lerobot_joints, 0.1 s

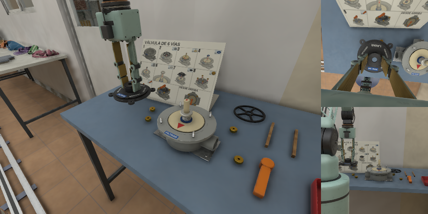R joints 3 30 125 -3 26 0, 633 -38 162, 0 -2 -100, 0 -100 2, 53. Torso joints 157. Base. Camera 276 -490 406, 64 55 -54, 62 -78 -6
{"j1.pos": 2.9, "j2.pos": 29.9, "j3.pos": 124.7, "j4.pos": -2.7, "j5.pos": 25.5, "j6.pos": -0.5, "grip.pos": 30, "t1.pos": 156.6, "forward.pos": 0.0, "left.pos": 0.0, "turn_left.pos": 0.0}

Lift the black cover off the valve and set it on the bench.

{"j1.pos": -1.1, "j2.pos": 31.7, "j3.pos": 125.5, "j4.pos": -0.2, "j5.pos": 22.9, "j6.pos": 1.2, "grip.pos": 26, "t1.pos": 156.6, "forward.pos": 0.0, "left.pos": 0.1, "turn_left.pos": 0.0}
